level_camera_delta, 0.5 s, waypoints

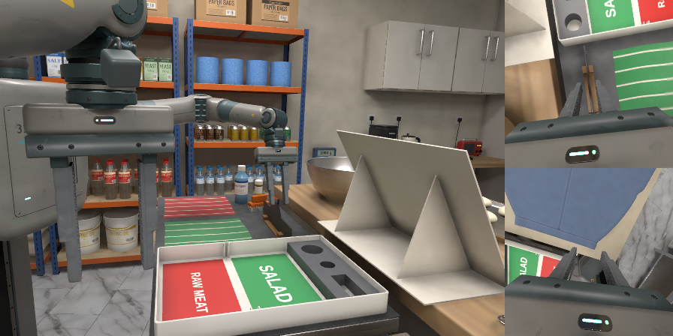R -147 169 338, 0 100 0, -91 0 -42, 60. L 89 287 997, 8 94 -33, -97 0 -23, 33. Base. Camera 387, 0 18 98, 100 -3 0

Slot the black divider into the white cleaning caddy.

R500500500 L499547500500500500500 B500500500
